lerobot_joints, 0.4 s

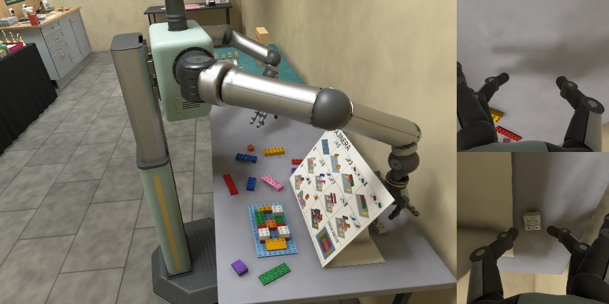R joints 87 47 -120 59 -61 14 106, 588 -480 807, 0 0 -100, 100 0 0, 45, tips 0 -33 145, 23 102 129, 0 30 146, -23 102 130. L joints 78 49 -99 104 -74 -13 -12, 475 259 820, 0 1 -100, 92 39 0, 76, tips 0 48 145, 23 -102 129, 0 -46 146, -23 -101 131. Torso joints 754. Base. Camera -26 -1013 1558, 17 81 -57, 97 -25 -6
{"right_j1.pos": 87.3, "right_j2.pos": 46.8, "right_j3.pos": -119.7, "right_j4.pos": 59.2, "right_j5.pos": -61.2, "right_j6.pos": 13.9, "right_j7.pos": 106.4, "right_grip.pos": 36, "right_thumb_x.pos": 0.0, "right_thumb_y.pos": -32.5, "right_thumb_z.pos": 145.0, "right_index_x.pos": 23.0, "right_index_y.pos": 102.5, "right_index_z.pos": 129.2, "right_middle_x.pos": 0.0, "right_middle_y.pos": 30.3, "right_middle_z.pos": 146.2, "right_ring_x.pos": -23.0, "right_ring_y.pos": 102.2, "right_ring_z.pos": 129.5, "left_j1.pos": 78.1, "left_j2.pos": 48.9, "left_j3.pos": -99.3, "left_j4.pos": 104.2, "left_j5.pos": -74.3, "left_j6.pos": -12.5, "left_j7.pos": -12.4, "left_grip.pos": 60, "left_thumb_x.pos": 0.0, "left_thumb_y.pos": 47.6, "left_thumb_z.pos": 144.5, "left_index_x.pos": 23.0, "left_index_y.pos": -102.3, "left_index_z.pos": 129.2, "left_middle_x.pos": 0.0, "left_middle_y.pos": -46.3, "left_middle_z.pos": 146.2, "left_ring_x.pos": -23.0, "left_ring_y.pos": -100.5, "left_ring_z.pos": 131.1, "t1.pos": 754.4, "forward.pos": 0.0, "left.pos": 0.0, "turn_left.pos": 0.0}

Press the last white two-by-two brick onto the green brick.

{"right_j1.pos": 84.9, "right_j2.pos": 45.4, "right_j3.pos": -121.5, "right_j4.pos": 57.4, "right_j5.pos": -57.4, "right_j6.pos": 14.6, "right_j7.pos": 107.3, "right_grip.pos": 30, "right_thumb_x.pos": 0.0, "right_thumb_y.pos": -27.5, "right_thumb_z.pos": 145.0, "right_index_x.pos": 23.0, "right_index_y.pos": 103.0, "right_index_z.pos": 128.7, "right_middle_x.pos": 0.0, "right_middle_y.pos": 26.3, "right_middle_z.pos": 146.2, "right_ring_x.pos": -23.0, "right_ring_y.pos": 102.3, "right_ring_z.pos": 129.5, "left_j1.pos": 78.1, "left_j2.pos": 48.9, "left_j3.pos": -99.3, "left_j4.pos": 104.2, "left_j5.pos": -74.3, "left_j6.pos": -12.5, "left_j7.pos": -12.4, "left_grip.pos": 60, "left_thumb_x.pos": 0.0, "left_thumb_y.pos": 47.8, "left_thumb_z.pos": 144.5, "left_index_x.pos": 23.0, "left_index_y.pos": -101.8, "left_index_z.pos": 129.8, "left_middle_x.pos": 0.0, "left_middle_y.pos": -46.7, "left_middle_z.pos": 146.2, "left_ring_x.pos": -23.0, "left_ring_y.pos": -103.6, "left_ring_z.pos": 128.0, "t1.pos": 754.6, "forward.pos": 0.0, "left.pos": 0.0, "turn_left.pos": 0.0}
